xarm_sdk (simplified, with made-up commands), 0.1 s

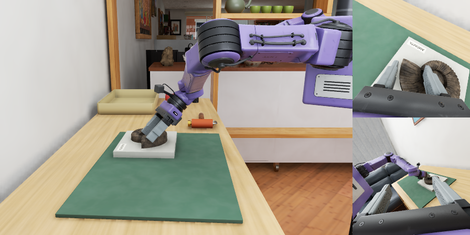R 487 -159 324, 1 100 -7, 98 -2 -18, 94. L 567 325 68, 46 54 -71, 76 -65 0, 58. Camera 25 1075 371, 49 -84 -26, -86 -50 0
right.set_servo_cartesian([487.1, -159.3, 323.7, -110.7, -78.7, 19.9])
right.set_gripper_position(850)
left.set_servo_cartesian([566.8, 325.0, 68.2, 179.9, -45.1, 49.7])
left.set_gripper_position(526)

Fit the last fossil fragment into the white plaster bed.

right.set_servo_cartesian([486.8, -159.4, 323.8, -110.8, -78.8, 20.0])
left.set_servo_cartesian([562.1, 309.0, 105.1, 179.9, -45.1, 49.0])
